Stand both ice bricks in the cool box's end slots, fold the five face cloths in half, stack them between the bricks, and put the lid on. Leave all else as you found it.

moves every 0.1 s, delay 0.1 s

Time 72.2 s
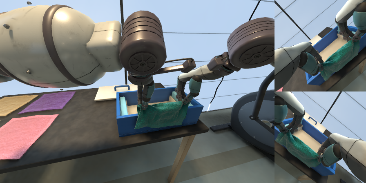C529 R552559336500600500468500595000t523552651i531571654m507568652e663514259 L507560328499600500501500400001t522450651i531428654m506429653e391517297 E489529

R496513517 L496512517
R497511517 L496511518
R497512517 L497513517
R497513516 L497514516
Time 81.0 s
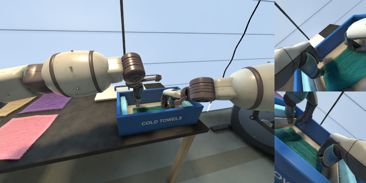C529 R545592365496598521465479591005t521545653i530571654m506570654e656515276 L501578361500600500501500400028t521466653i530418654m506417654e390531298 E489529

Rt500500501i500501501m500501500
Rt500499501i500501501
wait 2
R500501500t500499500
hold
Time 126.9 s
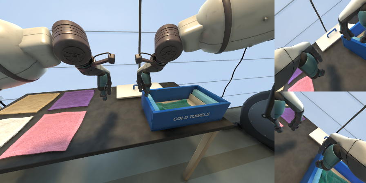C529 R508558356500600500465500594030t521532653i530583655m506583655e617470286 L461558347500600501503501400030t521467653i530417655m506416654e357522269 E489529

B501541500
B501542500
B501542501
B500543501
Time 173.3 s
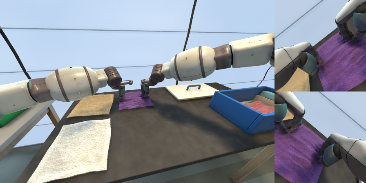C528 R516597407500600501464499593000t522552651i530571654m506567652e611502316 L471597396501600501504501400000t521450651i528429654m505431653e382542295 E489529

hold
R500502501i499479491 L500502500t503473488i499521492m501506497
R500499500 L500499500
R500495500i498479492 L500496500m501507497
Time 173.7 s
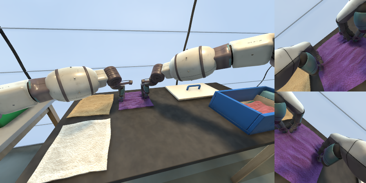C528 R516597407500600500464500593000t523552651i531571654m506566652e611502316 L471597396500600500504500400000t522450651i530429654m506431652e382542295 E489529

R500491500 L500492500
R500487500t502526488m501494497 L500487500
R500485500i499479491 L500484500i499521491
R500484500 L500483500
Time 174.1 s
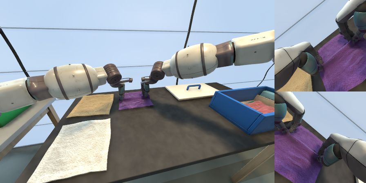C529 R516593406500600500464500593000t522552651i529570654m506566652e611501314 L471593396500600500504500400000t522450652i530429654m506432652e382540294 E489529

R500483501 L500483500
R500480501 L500481500e501488500
R500478501 L500479500e500486499
R500477500 L500476500
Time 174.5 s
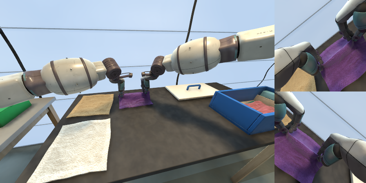C529 R516584406500600500464500593000t522552651i529570654m506566652e612497312 L471585396500600500504500400000t522450652i530429654m506432652e383535294 E489529

R500476500 L500476500
R500474500 L500475501
R500474500 L500474501
R500473500 L500473500e503485500
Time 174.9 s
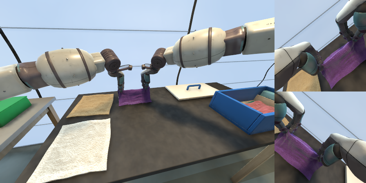C529 R516576406500600500464500593000t522552651i529570654m506566652e612494311 L471576396500600500504500400000t522450652i530429654m506432652e383532294 E489529

R500471501 L500471500e502484499
R501471500 L500470500e504483500
R500473500 L500473500
R500481501500501500500 L500481501
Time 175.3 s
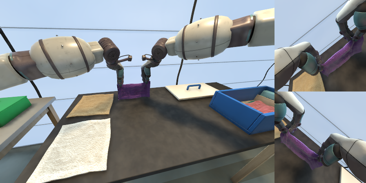C529 R516564406500600500464500593000t522552651i529570654m506566652e612491308 L471564396500600500504500400000t522450652i530429654m506432652e384526294 E489529

L500495500
hold
hold
hold
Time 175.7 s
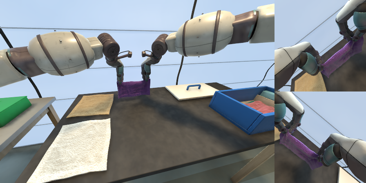C529 R516561407500600500465500594000t522552651i529570654m506566652e612489307 L471561396500600500504500400000t522450652i530429654m506432652e385524294 E489529

hold
L500499499
R500500499
hold
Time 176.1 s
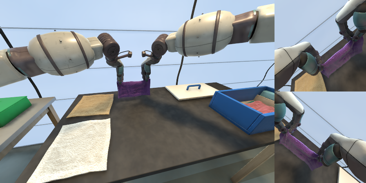C529 R516561406500600500465500594000t522552651i529570654m506566652e612489308 L471561396500600500504500400000t522450652i530429654m506432652e385524294 E489529

hold
hold
hold
hold
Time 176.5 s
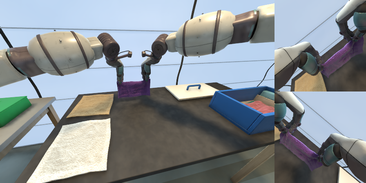C529 R516561406500600500465500594000t522552651i529570654m506566652e612489308 L471561396500600500504500400000t522450652i530429654m506432652e385524294 E489529

hold
hold
hold
hold
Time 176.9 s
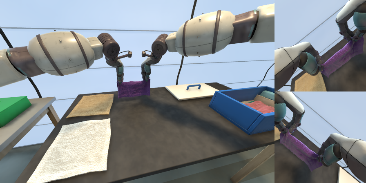C529 R516561406500600500465500594000t522552651i529570654m506566652e612489308 L471561396500600500504500400000t522450652i530429654m506432652e385524294 E489529

hold
hold
hold
hold
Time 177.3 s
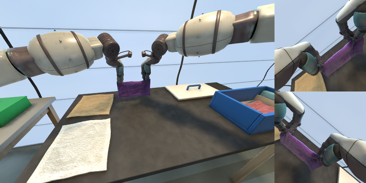C529 R516561406500600500465500594000t522552651i529570654m506566652e612489308 L471561396500600500504500400000t522450652i530429654m506432652e385524294 E489529

hold
hold
hold
hold
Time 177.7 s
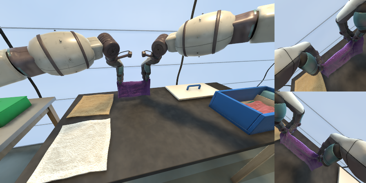C529 R516561406500600500465500594000t522552651i529570654m506566652e612489308 L471561396500600500504500400000t522450652i530429654m506432652e385524294 E489529

hold
hold
R504499495 L503499494
R507499488 L507499488
R511498480 L511498481
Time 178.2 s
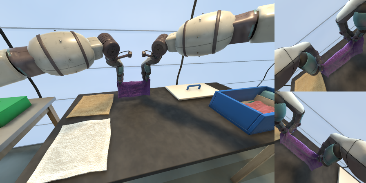C529 R517561405500600500465500594000t522552651i529570654m506566652e614488306 L472561395500600500504500400000t522450652i530429654m506432652e385524293 E489529

R513498475e522502486 L514497476e496495498
R515497473 L515497473e498492497
R516497472 L516497473
R515498472 L516498473
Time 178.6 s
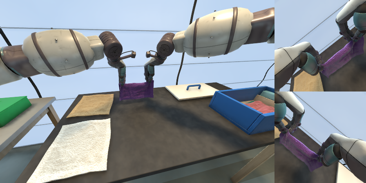C529 R521560397500600501465499594000t522552651i529570654m506566652e621489301 L477560386500600501504501400000t522450652i530429654m506432652e383522293 E489529

R514498473 L515498473499501500500
R514498473 L515498473
R515498473499501500500 L515497473e501493499
R515498472 L516497473e501492499
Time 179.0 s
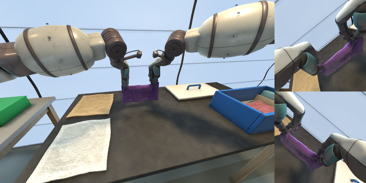C529 R528558384500600501465499594000t522552651i529570654m506566652e633489292 L484559374500600500503500400000t522450652i530429654m506432652e383520292 E489529

R515498472 L516497473e502493500
R515498473 L515499473e504495501
R515498473 L515498474e502494500
R515498473 L515498474
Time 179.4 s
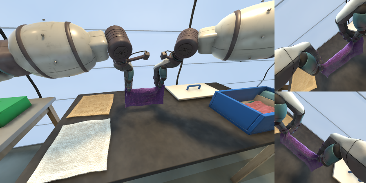C529 R533558374500600501466499594000t522552651i529570654m506566652e639492286 L489558364500600500504500400000t522450652i530429654m506432652e383519292 E489529

R515498472 L516498473
R515497473 L516497473500501500500
R514498473 L516498473
R514498473e519516482 L515497474e507491502
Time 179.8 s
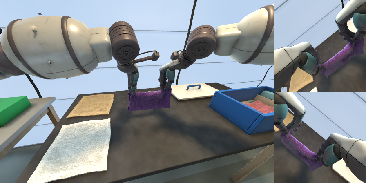C529 R540557361500600501466499594000t522552651i529570654m506566652e650498275 L496557352500600501503501400000t522450652i530429654m506432652e385516293 E489529

R515498473499501500500e519519482 L515497474e508490501
R516497473 L515497474e510490503
R514497473 L516498474e509493504
R511498478 L513498478499501500500
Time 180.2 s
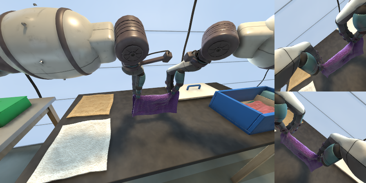C529 R547556350499600500466500594000t522552651i529570654m506566652e658506267 L502556341500600501503501400000t522450652i530429654m506432652e389512294 E489529

R508499484 L509499484
R504500492 L504500492
hold
hold
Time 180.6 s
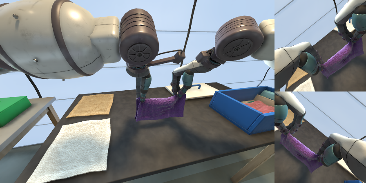C529 R549556344500600500466500594000t522552651i529570654m506566652e660509264 L506556335500600500502500400000t523450652i530429654m506432652e390512294 E489529

hold
hold
hold
hold
